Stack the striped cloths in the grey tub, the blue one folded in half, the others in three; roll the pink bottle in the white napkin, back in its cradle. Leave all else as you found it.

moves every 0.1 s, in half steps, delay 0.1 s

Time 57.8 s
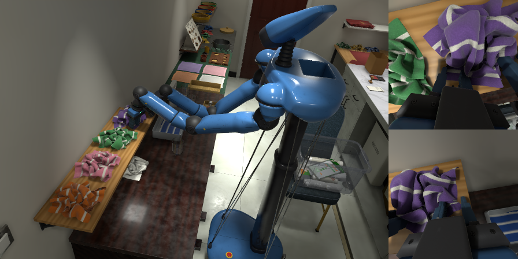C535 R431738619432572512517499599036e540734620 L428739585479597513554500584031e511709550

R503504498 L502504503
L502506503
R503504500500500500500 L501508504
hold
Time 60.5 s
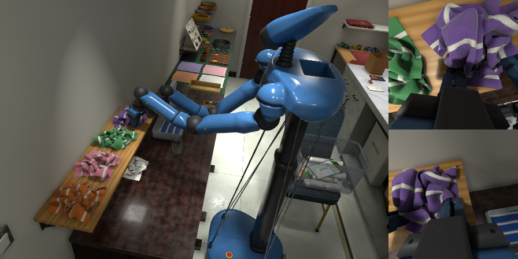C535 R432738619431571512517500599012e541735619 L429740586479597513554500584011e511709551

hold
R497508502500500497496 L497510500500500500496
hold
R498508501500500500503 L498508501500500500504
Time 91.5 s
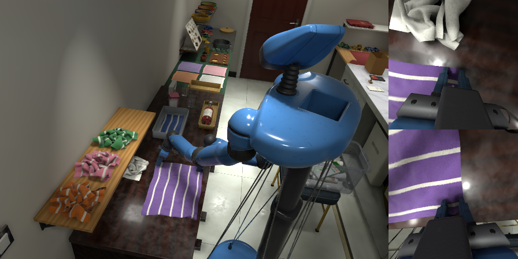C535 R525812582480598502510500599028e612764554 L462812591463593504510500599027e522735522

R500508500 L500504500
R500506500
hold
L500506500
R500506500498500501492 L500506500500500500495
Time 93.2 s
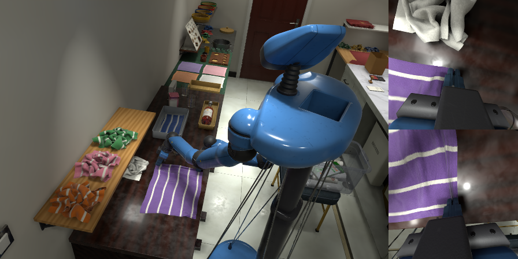C535 R525812579479598502511500599002e613764554 L462812588463593504510500599005e523738519

L498506494500502500490
R500506497
L499508498
hold
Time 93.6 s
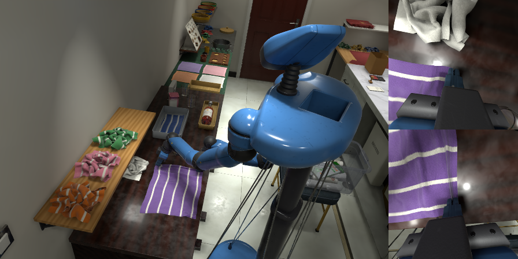C535 R525812579479598502511500599002e613764554 L462812588462593505511499599002e523739518

hold
R501496494499500498500 L498498494
R501486492 L498486491
R498476491 L497474490
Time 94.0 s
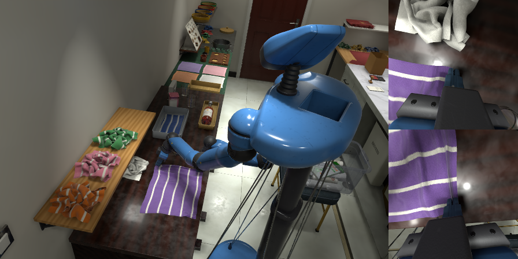C535 R525812578479598502511500599002e613764554 L462811587463593504511500599002e523740517

R498470488499500498500 L500466487497498500500
R500464487 L500464487
R500464487500500497500 L500464487
R499468486 L498466484
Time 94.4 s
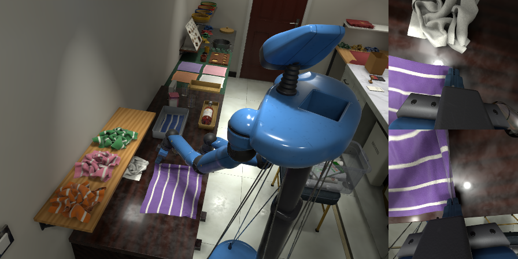C535 R525804576480598502511500599002e611764554 L461803584463593503510501599002e524743514

R496470483499498498500 L496468483
R495472478500500497500 L495470478
R497472474 L496472473502502499500
R497472467502500496500 L495472468503502500500
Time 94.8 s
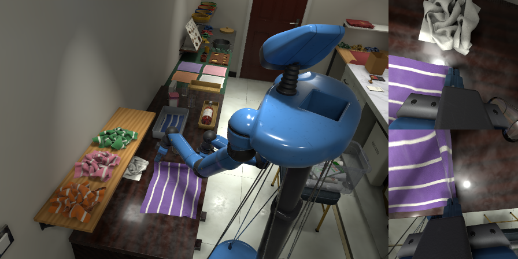C535 R524798572482598502511500599002e610764554 L461797580463593503510500599002e525745511

R496472463503500495500 L494472461503502500500
R493476459505502496500 L495474458504502499500
R493480459505502496500 L493478457507502499500
R495484458505500496500 L493484457506502501500
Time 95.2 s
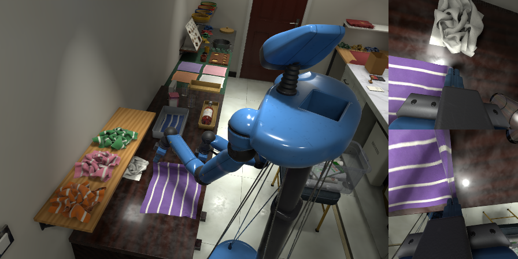C535 R523792562485599506511496599002e606763553 L459790570463593508512496599002e527751502

R495490458505500496500 L495490458504502499500
R494498461505502496500 L495498458504502499500
R496504463506502498500 L494504461507504499500
R496510463506502498500 L494510461507504499500
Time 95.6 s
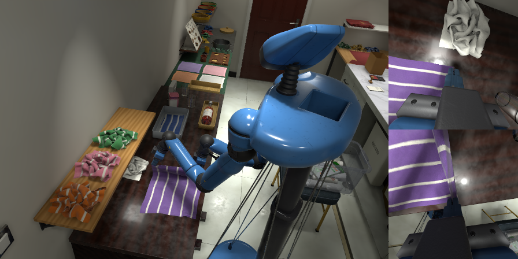C535 R522791555487599510512492599002e604763552 L458790562464593512514492599002e529754496

R494514461507502499500 L493514459507504499500
R494516461507502499500 L494518461507504499500
R496518463507502499500 L494520464507502499500
R497518467507500499500 L495520465506502501500
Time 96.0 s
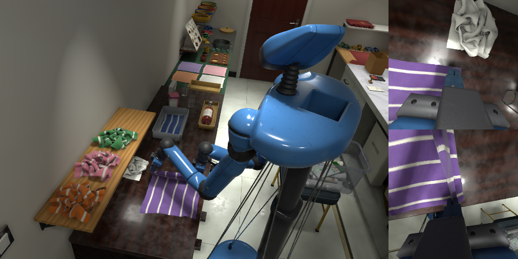C535 R521794546488598516514486598002e602763550 L457793553465592518517487598002e532758488

R496520470506500498500 L495520468506504501500
R497522474504502499500 L495522471504502499500
R497524474504502499500 L497526474504502499500
R496526475504500499500 L497528474504502499500
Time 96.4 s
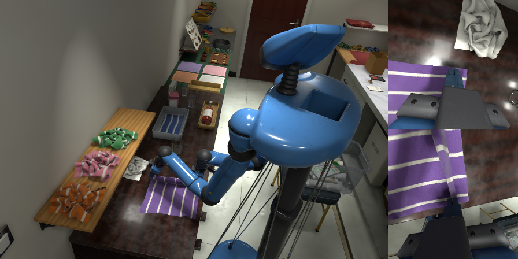C535 R520799540489597520514481597002e601762549 L456798547466591522518483597002e535760482

R497528477503500500500 L497530474504502499500
R497530477503500500500 L497532477503502500500
R498530478 L498532478503502500500
R498528481503500500500 L498530481503502500500
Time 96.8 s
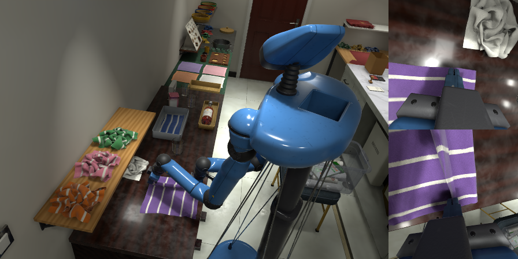C535 R519806534490597523514479597002e600762547 L456805541467591525520480596002e537761478

R499526486503502500500 L498526484503500500500
R500520487 L497522487503500500500
R500516490502500499500 L498516488
L499508493
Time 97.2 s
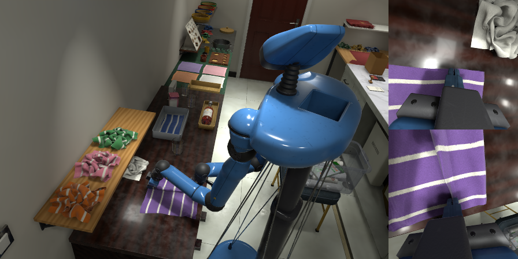C535 R519811531490596524515477596002e599762546 L455810538467590527520479596002e539762475

R500502497
hold
hold
hold
R500498497498500501513 L500498497499500498513
